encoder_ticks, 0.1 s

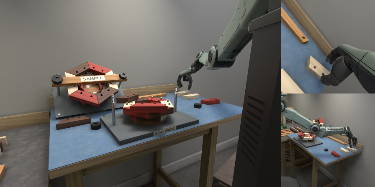R joints -2 54 42 28 -60 -57, 886 117 67, 21 -5 -98, 64 76 10, 57, tips 20 18 149, 31 94 150, 8 94 150, -13 48 79. Torso joints 581. Base. Camera -355 251 281, 96 17 -22, 17 -99 -1
2028,2661,2522,2361,1360,1395,57,20,18,149,31,94,150,8,94,150,-13,48,79,581,0,0,2048

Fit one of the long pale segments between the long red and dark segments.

2028,2664,2505,2365,1371,1387,56,19,18,149,31,94,150,8,95,150,-14,49,79,582,0,0,2048
